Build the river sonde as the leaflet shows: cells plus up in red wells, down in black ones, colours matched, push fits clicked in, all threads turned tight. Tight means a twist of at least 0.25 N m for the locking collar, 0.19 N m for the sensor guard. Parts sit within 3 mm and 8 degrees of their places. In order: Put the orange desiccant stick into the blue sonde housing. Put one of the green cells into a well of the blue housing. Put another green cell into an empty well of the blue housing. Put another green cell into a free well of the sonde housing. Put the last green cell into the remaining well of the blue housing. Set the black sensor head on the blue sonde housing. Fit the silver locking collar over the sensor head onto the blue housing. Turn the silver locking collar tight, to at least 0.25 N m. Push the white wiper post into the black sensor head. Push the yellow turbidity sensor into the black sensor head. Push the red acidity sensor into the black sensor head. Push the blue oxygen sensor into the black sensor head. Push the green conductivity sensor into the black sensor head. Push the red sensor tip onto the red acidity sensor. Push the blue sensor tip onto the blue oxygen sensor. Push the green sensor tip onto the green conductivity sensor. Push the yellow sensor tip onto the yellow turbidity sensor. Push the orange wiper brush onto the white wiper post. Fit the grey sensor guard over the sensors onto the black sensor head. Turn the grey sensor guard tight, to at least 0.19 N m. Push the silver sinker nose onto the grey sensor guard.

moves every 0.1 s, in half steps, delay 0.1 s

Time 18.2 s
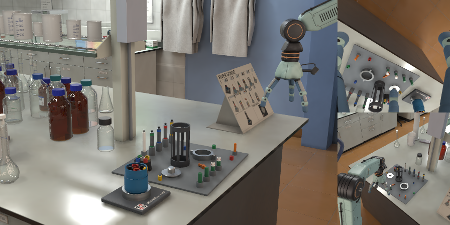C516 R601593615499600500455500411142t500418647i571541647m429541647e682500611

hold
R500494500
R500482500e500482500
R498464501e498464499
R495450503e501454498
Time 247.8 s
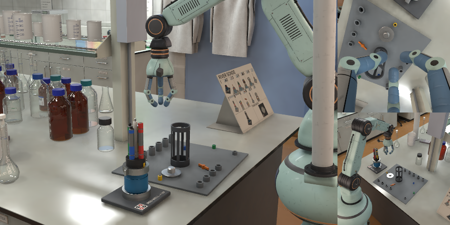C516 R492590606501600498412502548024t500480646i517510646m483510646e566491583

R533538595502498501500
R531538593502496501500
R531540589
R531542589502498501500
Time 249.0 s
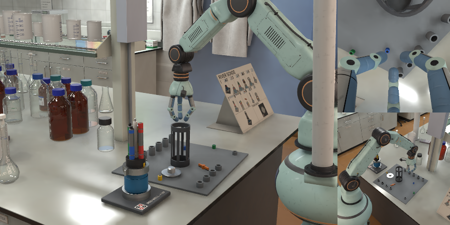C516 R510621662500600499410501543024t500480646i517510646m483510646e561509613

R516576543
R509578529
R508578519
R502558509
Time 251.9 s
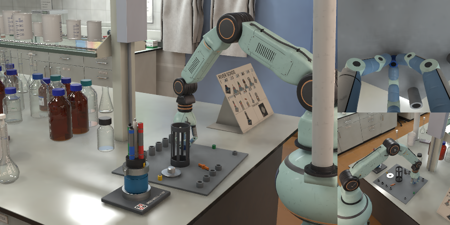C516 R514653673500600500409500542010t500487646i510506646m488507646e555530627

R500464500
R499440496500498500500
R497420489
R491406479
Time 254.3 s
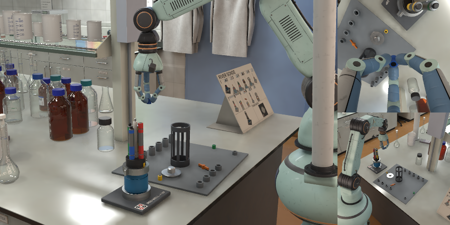C516 R481582588501600500405500532010t500487646i511506646m488507646e562492577

R461484405500496500500t500508496i490494494m510495495
R462496407t500509496i489493493m511494494
R466510417498498499500i489493494
R474534440t500508496i490493494m509495495
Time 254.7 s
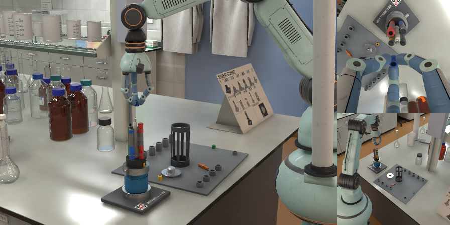C516 R473580567501600501404500529010t500487646i510506646m488507646e557495569

R486552467499498502500t500509495i489493493m511494494
R495552486t500508496i490493494m509495495
R501536496t500509496i489493494m510494494
R502520501t500508496i490494494m510495495
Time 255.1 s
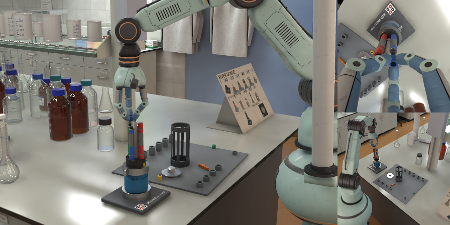C516 R470589561500600501404500528010t500487646i511506646m488507646e552499565

hold
hold
R500500500
hold
R500504500498500499500
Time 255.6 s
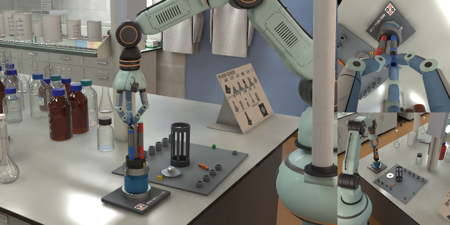C516 R470591561500600500404500528010t500487646i511506646m488507646e551499566

R500508500497500497500
R500512500
R498516499
R500516500
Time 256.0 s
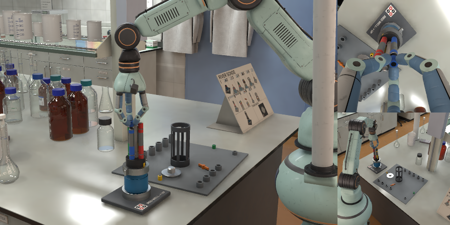C516 R470593560501600499404501528010t500487646i511506646m488507646e550500566

R500520500t500509496i489492494m511493494
R500522500t500510495i487491492m513492492
R500524500t500511494i486491491m514492491
R499520502m513492492
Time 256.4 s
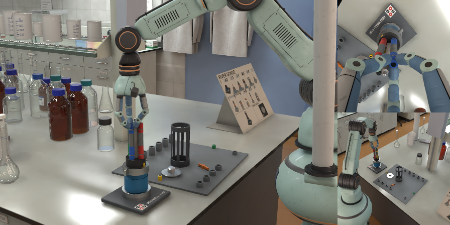C516 R470595560501600499404501528009t500487646i510506645m488506645e550501566

R500516500i486492492
R500510500
R500502500
R499498502
R499494502
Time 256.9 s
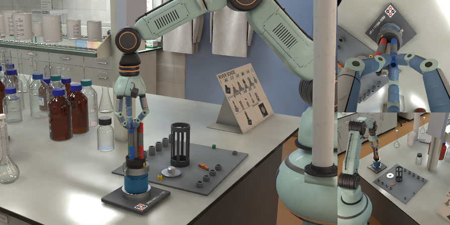C516 R470595560501600499404501528010t500487645i510506645m488506645e550501566

R500492500
Rt500511496i487492493m512493494
Rt500512494i486491491m513492492
Rt500512494m514492492
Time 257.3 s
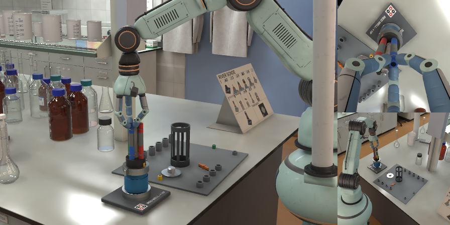C516 R470594560501600499404502528010t500487646i510506646m488506645e550501566

Rt500509495i489493493m511494494
R500500500t500503499i496498498m504498498
R498502499t500499500i501501500m499501500
Rt500497500i503502500m497502500
R497502497t500495500i504502500m496502500
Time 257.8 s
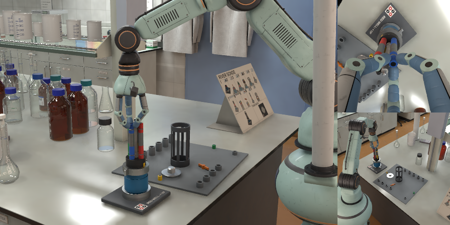C516 R470594560501600499404501528013t500485647i512507646m487507646e550501566

R495502497m497502500
R495498497m499501500
R497484497i503502500m499501500
R501472498t500499500m499501501
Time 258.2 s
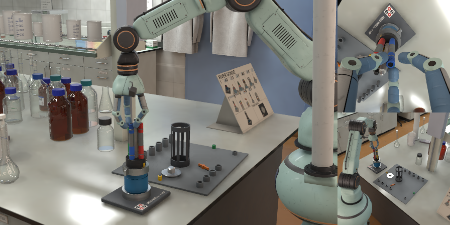C516 R469594560501600499404501528021t500481646i515508646m484509646e549501565

R502478501
Rt500499500
hold
hold
R503500503502500501500
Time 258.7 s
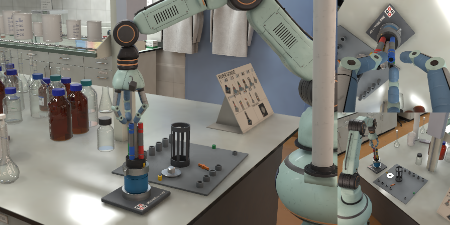C516 R469590560501600499404501528024t500480646i517510646m483510647e550500565

R509500506501500502500t500505500i496498500m505497500
R507498506
Rt500505500i496498500m505497500
Rt500505500i496498500m505497500
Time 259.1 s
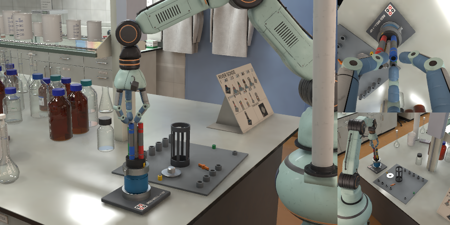C516 R470590561500600500404500528018t500484647i515509646m486508647e551499566

Rt500505500i496498500m504498500
Ri496498500
Rt500502499i497498499m504498498
Rt500507496i491495495m510494494
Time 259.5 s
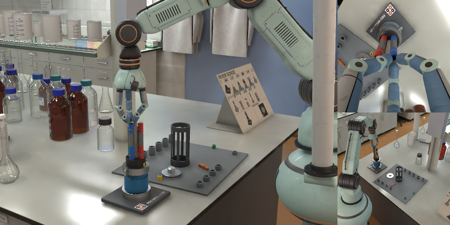C516 R470590561500600500404500528007t500489647i511507647m490506647e551499566

Rt500502499i497498498m504498498
Rt500505498i494496497m506496497
Rt500501500i499499500m501499500
hold
Rt500498501i501501501m498502501
Ri501501501
Rt500499501m498501501
R500508500
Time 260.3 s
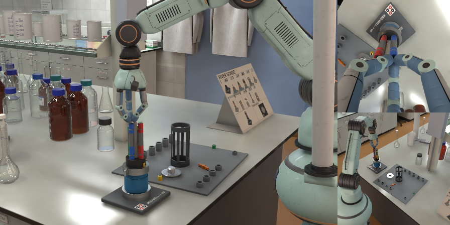C516 R470590561500600500404500528003t500490646i508505646m492505646e551499566

R500516500
R500520500
R500518500
hold
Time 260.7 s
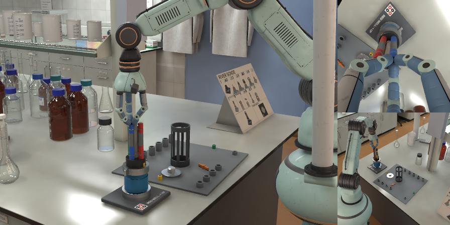C516 R470592561500600500404500528004t500490647i508505646m491505646e551500566

Ri501500501
R500510500
R500504500i501501502
R500498500
R500496500m500501501
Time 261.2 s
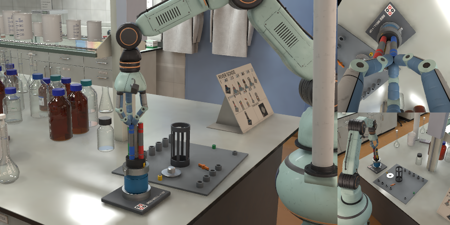C516 R470592561500600499404500528004t500490647i508505646m491505646e551500566

R500496500
hold
Ri500499499m500500499
Rm500499499
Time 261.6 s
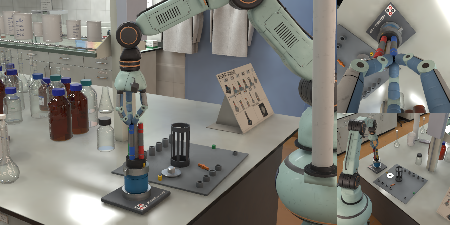C516 R470591561500600500404500528004t500490647i509505647m491505647e551499566

Rt500495500i504502500m495502500
R500498500t500493500i506504500m494503500
R500492500
R501480502
R506468510500502500500
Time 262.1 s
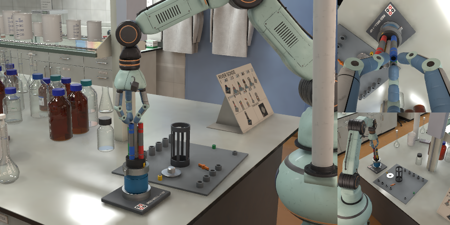C516 R470590561500600500404500528016t500483647i514508647m486508646e551499566

R521462532500506500500
R537462557500512500500t500496500i503502500m497502500
R551478575500516500500
R556496585501516498500m497502500
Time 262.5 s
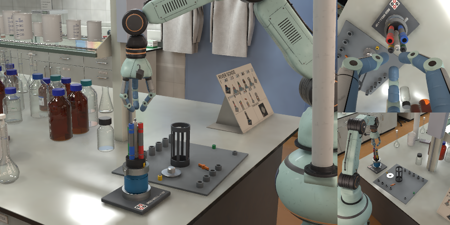C516 R475583569500600499406500534021t500481647i516509647m484509646e557495569

R558510587501516498500
R558518587501518498500
R556524587502518501500
R558528587502518501500
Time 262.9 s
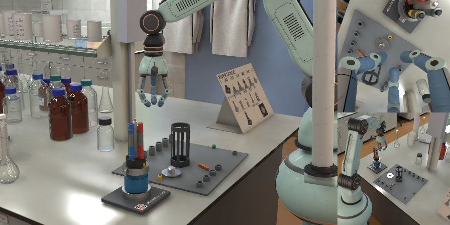C516 R488585589500600499411500546025t500479647i517510647m482510647e566490575

R558530587501518498500
R556532587501518498500
R556534585502516499500
R556534585502518501500
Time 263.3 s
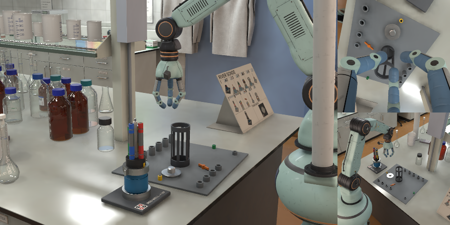C516 R500592608500600499418500557025t500479647i518510647m482510647e571488582

R558534587500518500500
R558536587501518498500
R556538585502516499500
R554540585502516501500
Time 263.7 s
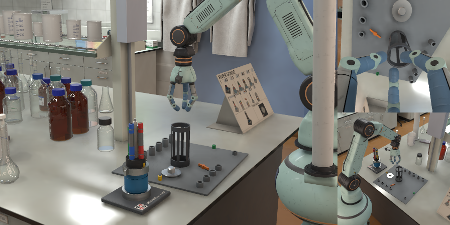C516 R512600627500600499426501568025t500479647i518510647m482510647e573488589

R555540583502518501500
R555542583502518499500
R551544582502516499500
R550548577500514500500
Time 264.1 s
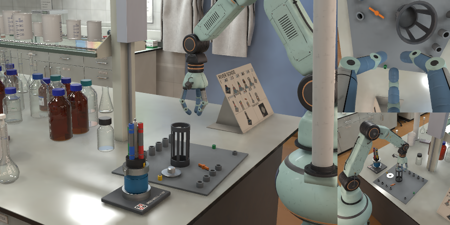C516 R524609645500600500436500577025t500479647i518510647m482510647e574492598

R549552575500514500500
R549554573502514501500
R546556570502514499500
R542560563502514499500
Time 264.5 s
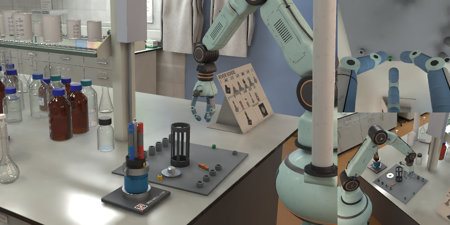C516 R534620661500600499444501583025t500479647i518510647m482510647e573498610

R537566557502512501500
R532572550502510501500
R527578540502508501500
R520576528500506500500
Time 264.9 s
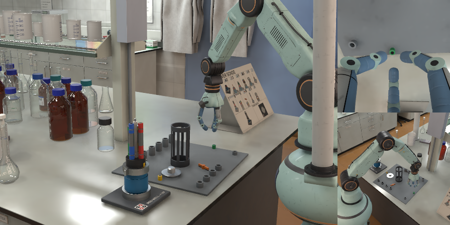C516 R542635673500600499452501587025t500479647i518510647m482510647e573508622

R511560515
R505542505
R502520501
R500506500502500501500
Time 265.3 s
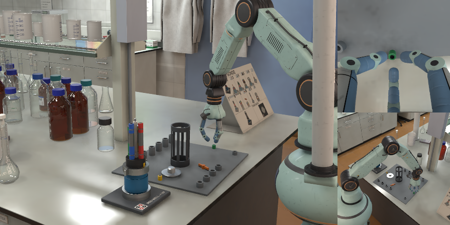C516 R544647676500600499453501588025t500479647i518510647m482510647e571517630

hold
hold
R502506501
R506512502
